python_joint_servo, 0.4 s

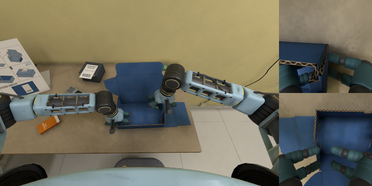R joints 57 41 -73 117 66 -91 -22, 394 -99 85, 2 8 -100, -6 100 8, 20, tips 18 -18 108, 19 18 108, -19 18 108, -19 -18 108. L joints 63 46 -98 119 61 -69 -9, 343 104 -2, 1 -13 -99, -5 99 -13, 6, tips 19 11 106, 19 -11 107, -19 -11 107, -19 11 107. Torso joints 673. Base. Head 0 56. Camera 124 0 601, 56 0 -83, 0 -100 0
right.servo_j([1.001, 0.717, -1.276, 2.043, 1.153, -1.587, -0.385])
right.gripper.move(0.020)
right.move_thumb(0.018, -0.018, 0.108)
right.move_index(0.019, 0.018, 0.108)
right.move_middle(-0.019, 0.018, 0.108)
right.move_ring(-0.019, -0.018, 0.108)
left.servo_j([1.106, 0.802, -1.713, 2.082, 1.060, -1.204, -0.155])
left.gripper.move(0.006)
left.move_thumb(0.019, 0.011, 0.106)
left.move_index(0.019, -0.011, 0.107)
left.move_middle(-0.019, -0.011, 0.107)
left.move_ring(-0.019, 0.011, 0.107)
torso.move(0.673)
base.move(0.000, 0.000, 0.000)
head.move(-0.002, 0.976)

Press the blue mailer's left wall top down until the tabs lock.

right.servo_j([0.916, 0.714, -1.374, 1.941, 1.023, -1.512, -0.433])
right.gripper.move(0.014)
right.move_thumb(0.018, -0.014, 0.109)
right.move_index(0.019, 0.013, 0.109)
right.move_middle(-0.019, 0.013, 0.109)
right.move_ring(-0.019, -0.013, 0.109)
left.servo_j([1.103, 0.800, -1.715, 2.077, 1.057, -1.201, -0.154])
left.gripper.move(0.004)
left.move_thumb(0.019, 0.009, 0.105)
left.move_index(0.019, -0.009, 0.106)
left.move_middle(-0.019, -0.008, 0.106)
left.move_ring(-0.019, 0.010, 0.107)
